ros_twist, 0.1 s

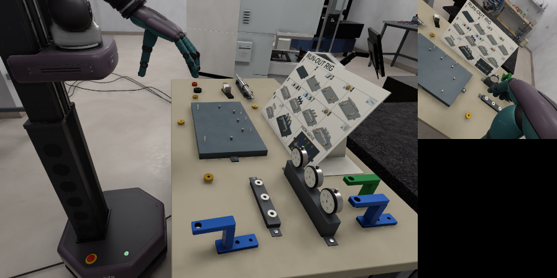R 312 -327 1158, 1 0 -100, 100 0 1, 96, tips 15 -12 123, 21 106 124, 4 106 125, -13 107 122, -28 104 102. Base. Camera 302 -880 1331, 17 82 -55, 98 -18 4

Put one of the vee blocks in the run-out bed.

twist: {linear: {x: 0.001, y: 0.004, z: -0.087}, angular: {x: 0.00, y: 0.00, z: 0.00}}
gripper: {position: 0.096}
thumb: {thumb_x: 0.000, thumb_y: 0.000, thumb_z: 0.000}
index: {index_x: 0.000, index_y: 0.000, index_z: 0.000}
middle: {middle_x: 0.000, middle_y: 0.000, middle_z: 0.000}
ring: {ring_x: 0.000, ring_y: 0.000, ring_z: 0.000}
little: {little_x: 0.000, little_y: 0.000, little_z: 0.000}
cmd_vel: {linear: {x: 0.000, y: 0.000}, angular: {z: 0.00}}
